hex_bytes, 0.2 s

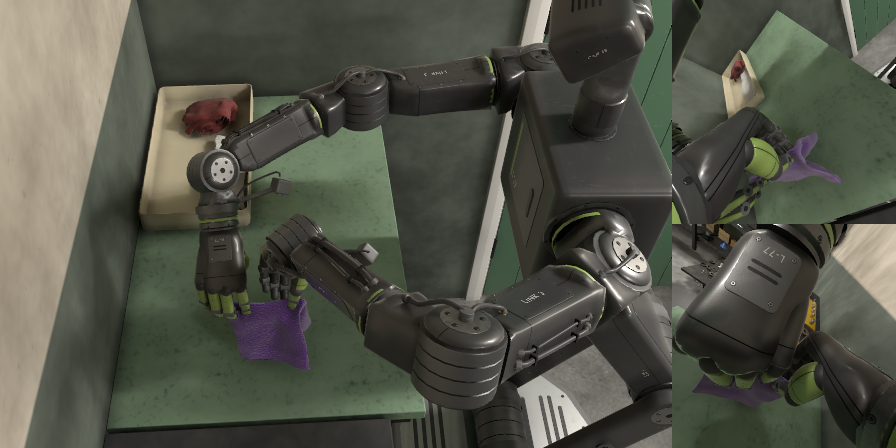R -147 952 690, 9 99 -12, 6 -12 -99, 4, tips 16 29 124, 21 48 125, 3 47 126, -13 47 122, -28 49 110. L -69 949 715, -13 98 -16, 6 -15 -99, 0, tips 14 -33 123, 20 -49 124, 3 -47 126, -13 -47 121, -27 -49 109. Base. Camera 1959, 0 74 68, 100 0 0

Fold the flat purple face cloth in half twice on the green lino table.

800800800800800800FFF800800800800800800800800800800800800800800800800800800800800800FFF800800800800800800800800800800800800800800800800800800
